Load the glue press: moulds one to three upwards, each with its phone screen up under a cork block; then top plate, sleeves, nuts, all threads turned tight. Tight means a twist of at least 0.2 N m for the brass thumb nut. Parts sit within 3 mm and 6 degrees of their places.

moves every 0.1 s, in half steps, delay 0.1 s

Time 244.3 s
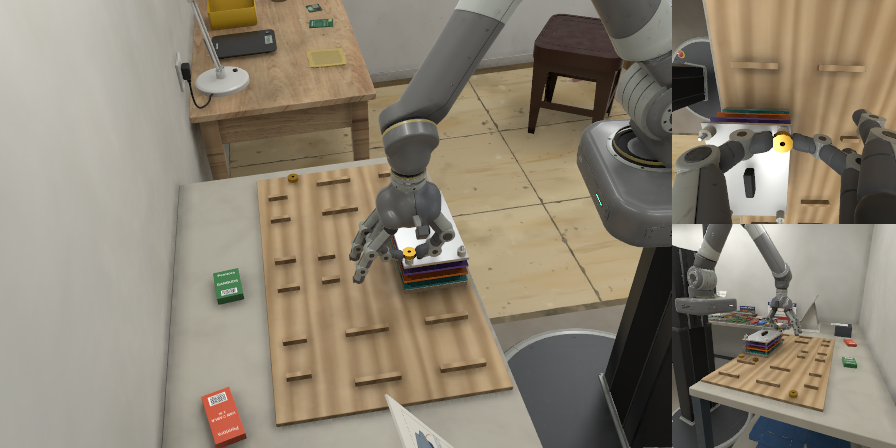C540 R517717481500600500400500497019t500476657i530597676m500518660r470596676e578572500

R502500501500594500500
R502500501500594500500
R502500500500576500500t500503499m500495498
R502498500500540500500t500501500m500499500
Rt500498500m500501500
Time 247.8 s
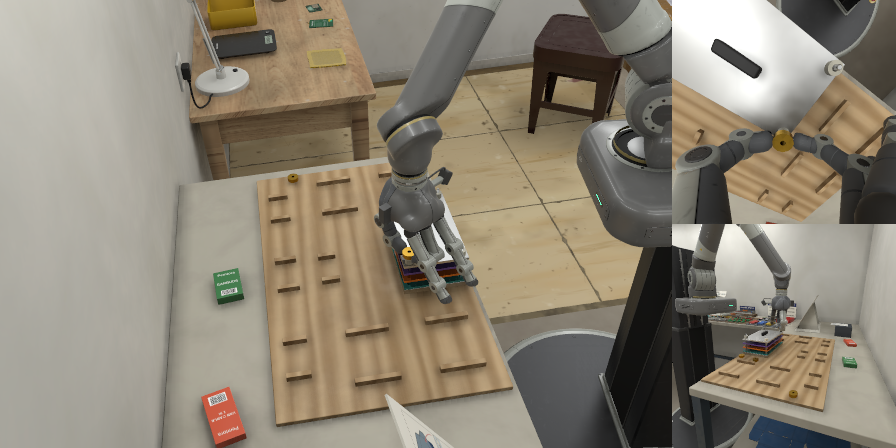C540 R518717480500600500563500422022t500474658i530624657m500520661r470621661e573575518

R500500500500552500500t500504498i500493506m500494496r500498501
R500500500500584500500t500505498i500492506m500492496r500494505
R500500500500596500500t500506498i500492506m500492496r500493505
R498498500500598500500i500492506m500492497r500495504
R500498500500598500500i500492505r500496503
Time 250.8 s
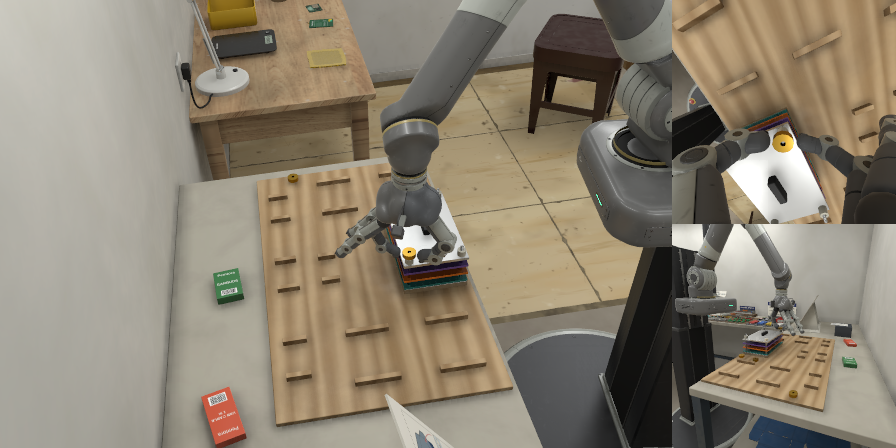C540 R518717481500600500403500523031t500471657i530622659m500526660r470620661e579572497

R500500498500398500500r500504496
R500500500500398500500i500501499r500501499
R502500500500400500500
R502500500500400500500
R502500500502398500500
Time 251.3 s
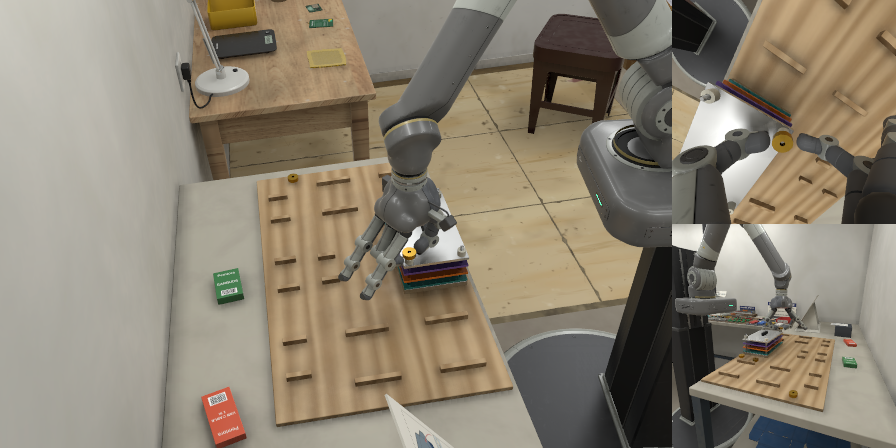C540 R518717480500600500427499431031t500471657i530624657m500526660r470625657e577572504

R500500500502398500500
R500500500500398498500
R500500500500398498500
R500500502500400500500
R502500500500400500500
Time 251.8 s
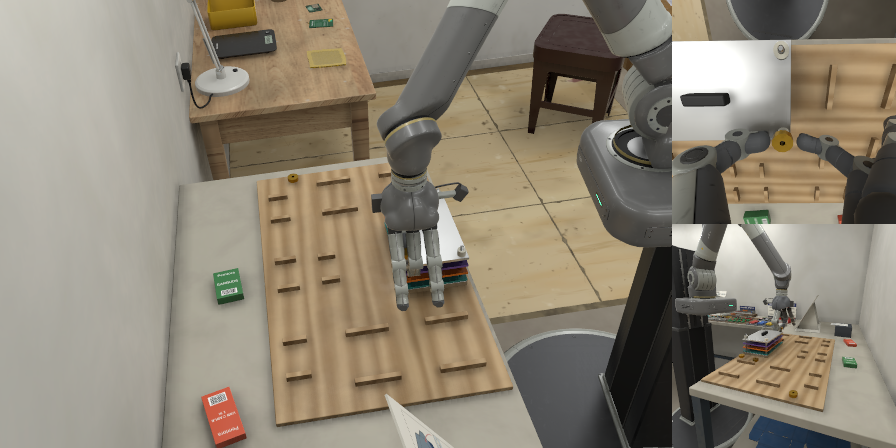C540 R518717480500600500518500402031t500471657i530624657m500526660r470625657e575574512

R502500500500400500500t500501500
R500500502500426500500t500505500m500495500
R500500502500468500500
Rm500495500
Rt500500501m500495500
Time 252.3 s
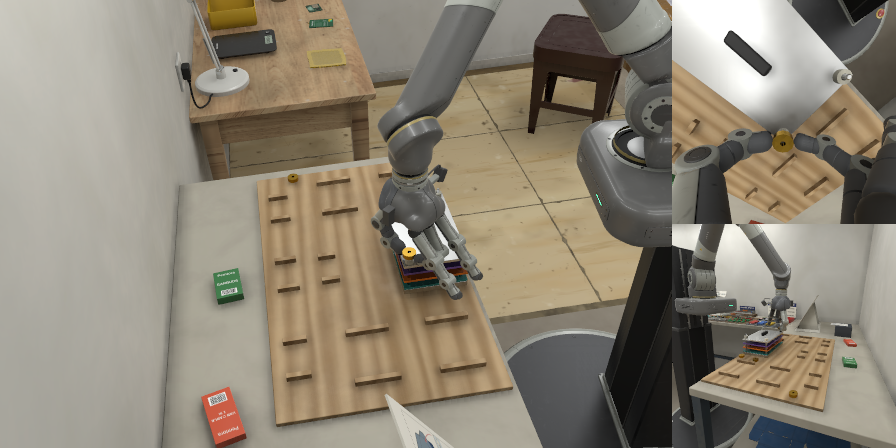C540 R518717481500600500573500431024t500475658i530625657m500522660r470625657e573575518

Rt500498500m500495500
R500500500500504500500t500500499m500499499
R500500500500530500500t500502499i500497503m500497498r500497502
R498500500500570500500t500505498i500493506m500494497r500493506
R498500499500594500500t500505498i500493506m500493496r500493506
R500500498500602500500t500506498i500492506m500491496r500492506
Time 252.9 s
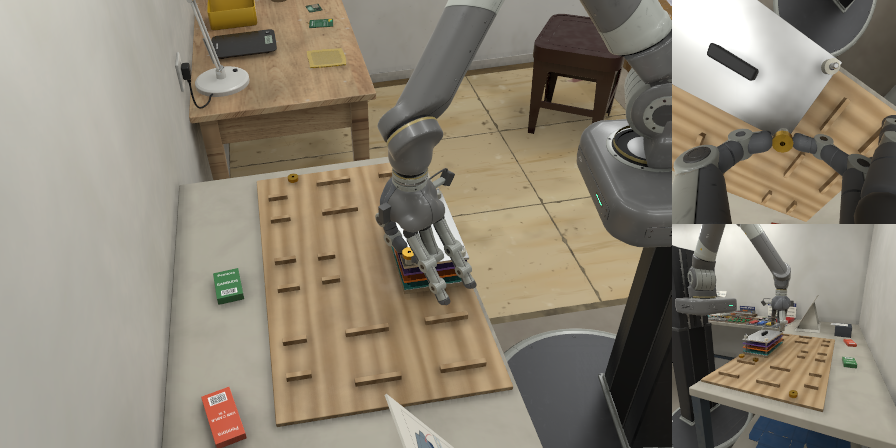C540 R518717480500600500552500415021t500475657i530622659m500519660r470622659e574575516

R500500500500602500500i500492506r500492506
R498500500500602500500i500492506m500492497r500492506
R498498500500602500500i500492505r500492505
R500498500500600500500i500492505r500492505
R500500500500600500500i500492505r500492505
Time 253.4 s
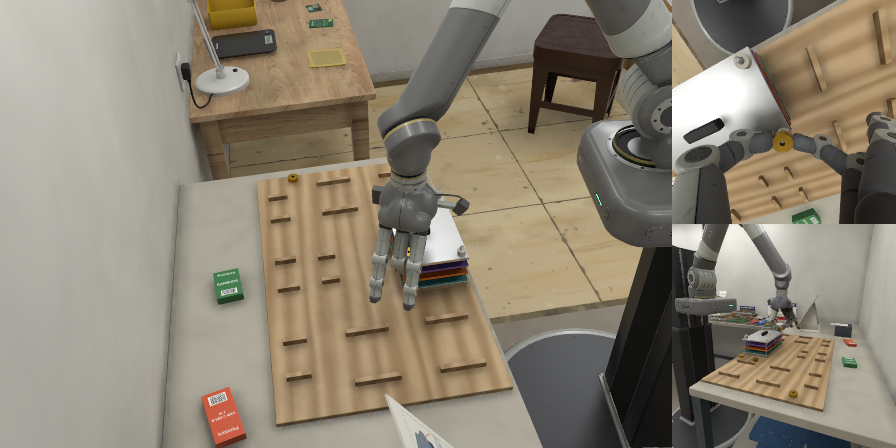C540 R518717480500600500457500410020t500476658i530610669m500519659r470610669e576573508

R500500500500602500500i500492505r500492505
R500500502500602500500
R500500502500600500500
R500500500500600500500
R500500502500602500500
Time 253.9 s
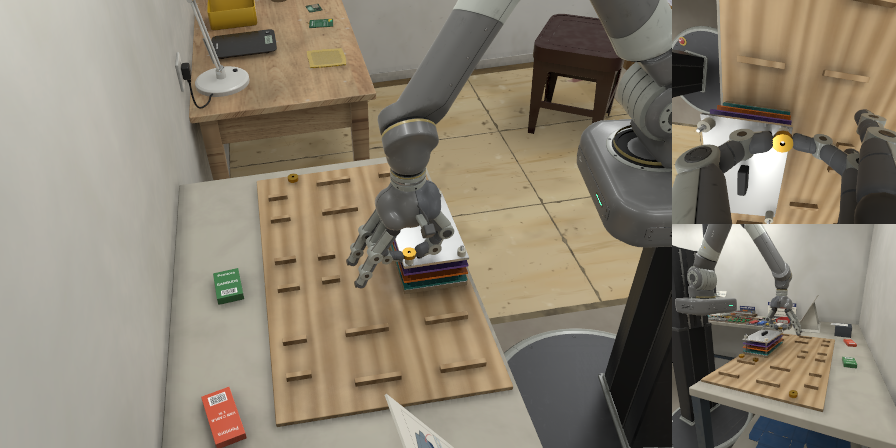C540 R517717481500600500401500485020t500476658i530600675m500519660r470599675e577572500

R500500502500600500500
R502500500502600500500r500500499
R502500500502574500500t500502499m500496499r500500499e504498484
R500500500500532502500t500499500m500499500r500501500
Rt500498500m500501500r500501500
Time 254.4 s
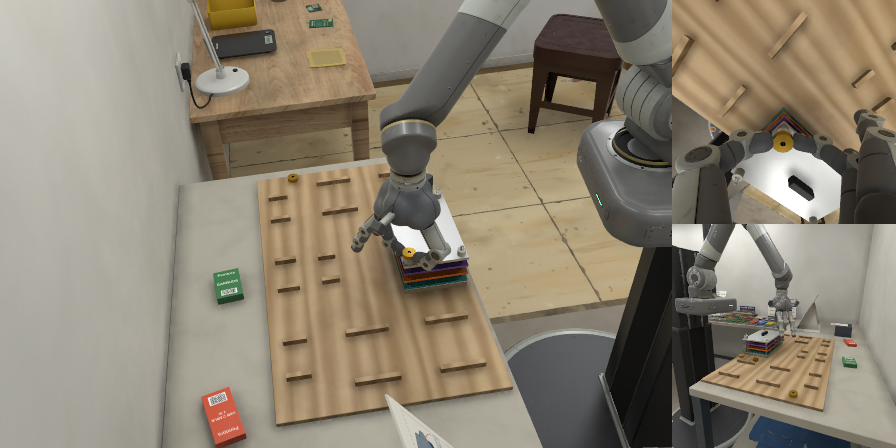C540 R518717481500600500427500568020t500476657i530599675m500519660r470598675e579572494

R502500500500500500500t500497500m500503500
Rt500496500m500504500
R500500500
Rt500498500i500502499m500503500r500502499
Ri500513492m500503499r500513492
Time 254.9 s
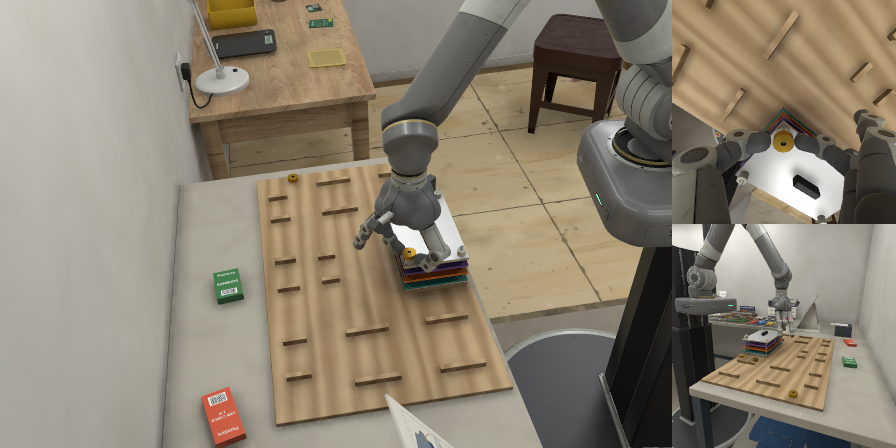C540 R518717481500600500429500571028t500472658i530599675m500523660r470599675e579572494

R500498500t500501500i500514491r500519488
R500488500i500514491m500501500r500519487
R500478500i500513490
R500468502i500511491r500506495
R500462506500498500500t500498500m500502500r500505496
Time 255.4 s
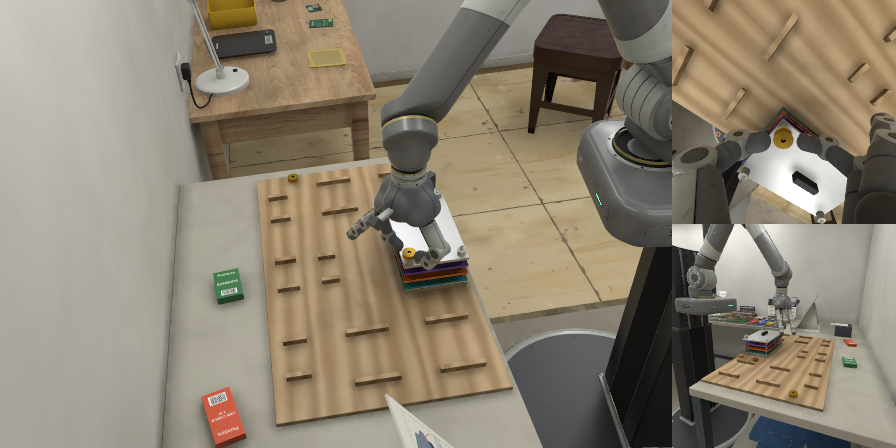C540 R518715481500600500429500571031t500472657i530617664m500526660r470620662e581571494

R498464517500494500500i500504496
R498470533500488500500i500502498
R497476552500482500500r500503497
R495482569502478500500
R494490582502472500500
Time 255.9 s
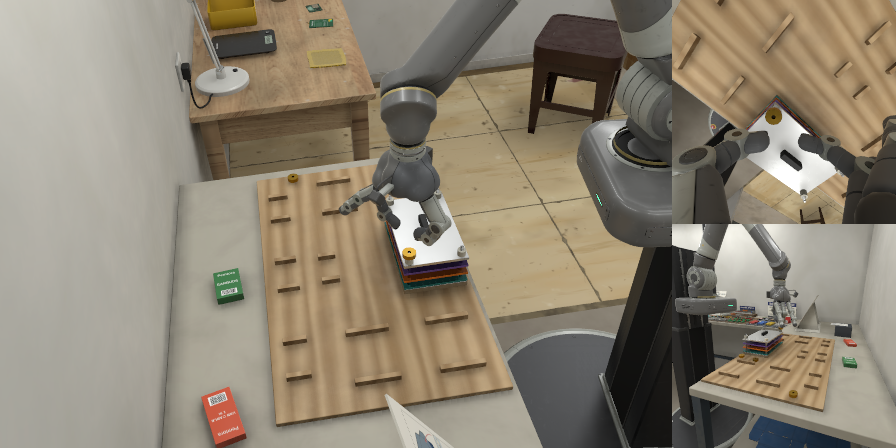C540 R517706488499600500423500564034t500470657i530624657m500528660r470622659e587567499

R492498591500468500500
R493504595500468500500
R493512595500470500500r500504496
R492520593502470501500
R492528593502468501500
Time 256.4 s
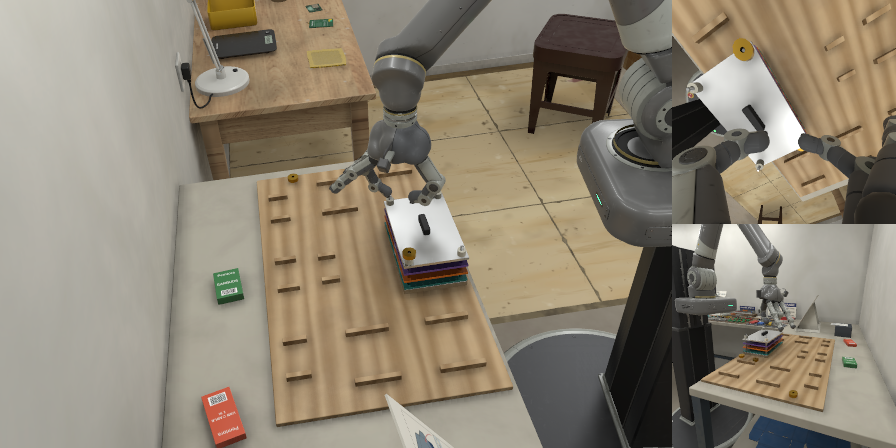C540 R515706513499600500408499539034t500470657i530624657m500528660r470622659e586567508

R495538588500470500500
R495546580500474502500
R494554566502478501500
R496558549502484501500
R497554530500490502500
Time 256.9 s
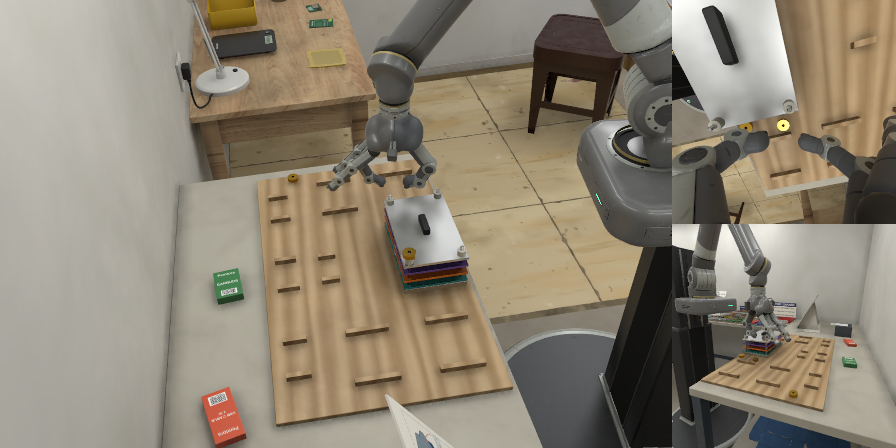C540 R514717536499600500401499513034t500470657i530624657m500528660r470622659e577573520

R500544516
R501532506500498500500
R500524500
R500518500
R500510500
